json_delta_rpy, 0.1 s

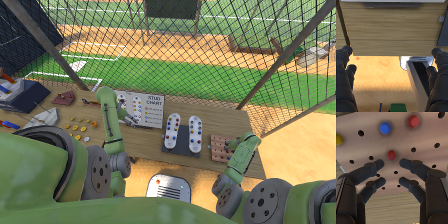R 433 -403 68, 14 -2 -99, 16 99 0, 24, tips 18 -20 146, 18 20 146, -18 20 146, -18 -20 147. L 397 351 286, 0 0 -100, 0 -100 0, 126, tips 18 74 147, 18 -74 147, -18 -74 147, -18 74 147. Base. Camera 103 12 917, 56 10 -82, 18 -98 0

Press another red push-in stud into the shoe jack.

{}
